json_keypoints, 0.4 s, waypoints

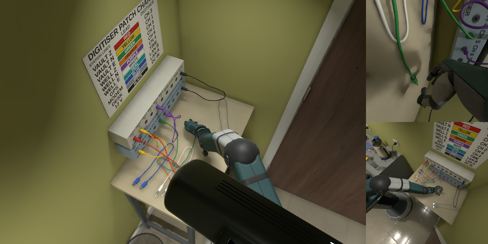R 581 519 889, 78 4 -62, -5 100 1, 13, tips 17 27 106, 17 67 108, 7 44 74. Base. Camera -107 192 2004, 49 29 -82, 46 -89 -4
{"arm": {"points": [486.8, 513.7, 963.5, 581.6, 502.2, 888.9, 580.0, 535.0, 889.1], "thumb": [17.4, 27.4, 106.2], "index": [17.4, 66.8, 107.8], "middle": [6.6, 43.6, 74.0]}, "base": [0.0, 0.0, 0.000]}

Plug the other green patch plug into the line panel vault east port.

{"arm": {"points": [486.7, 514.8, 927.1, 581.5, 503.2, 852.6, 579.9, 536.1, 852.8], "thumb": [17.4, 27.2, 106.2], "middle": [6.6, 43.6, 74.2]}}
